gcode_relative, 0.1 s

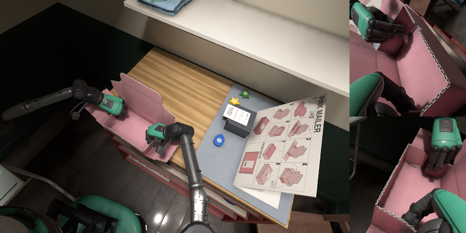R 505 -215 889, -19 8 -98, 32 95 1, 0, tips 16 39 124, 23 52 125, 8 51 125, -10 43 56, -21 40 56. L 593 -12 892, 36 -2 -93, 8 100 1, 0, tips 14 -38 124, 23 -51 124, 6 -51 125, -10 -43 56, -22 -42 51. Base. Camera 250 -365 1640, 49 12 -87, 33 -94 6

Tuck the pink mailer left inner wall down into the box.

T1 G91 G1 X0.0 Y0.0 Z0.0 A0.0 B0.0 C0.0 S0.6
